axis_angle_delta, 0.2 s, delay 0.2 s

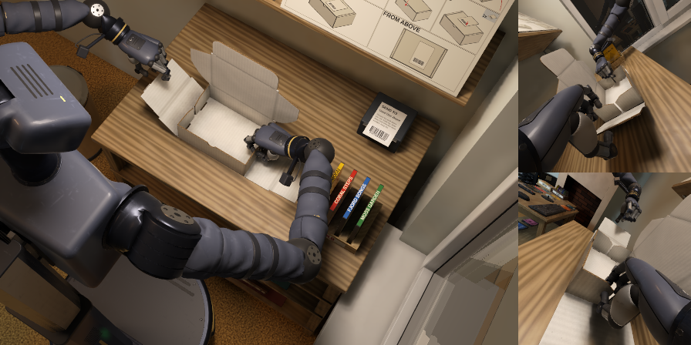R 488 -158 816, -7 36 -93, 9 93 35, 0, tips 17 37 105, 19 51 107, 7 45 63, -10 43 55, -22 41 51. L 494 149 908, 2 -33 -94, -8 94 -33, 29, tips 16 -16 107, 16 -78 108, 7 -44 74, -10 -41 66, -21 -39 59. Base. Camera -125 -498 2228, 37 19 -91, 52 -85 3

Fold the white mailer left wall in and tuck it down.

right position: -0.2 0.0 -0.5; rotation: 0.19 0.97 0.17 0.5; thumb: 0.1 1.2 -0.7; index: 0.3 -1.3 -0.9; middle: 0.0 0.0 0.0; ring: 0.0 0.0 0.0; little: 0.0 0.0 0.0
left position: -1.8 7.4 -3.6; rotation: 0.80 0.04 -0.60 4.1; gripper: 3.0; thumb: 0.0 0.1 0.0; index: 0.0 0.0 0.0; middle: 0.0 0.0 0.0; ring: 0.0 0.0 0.0; little: 0.0 0.0 0.0
base: 0.0 0.0 0.0
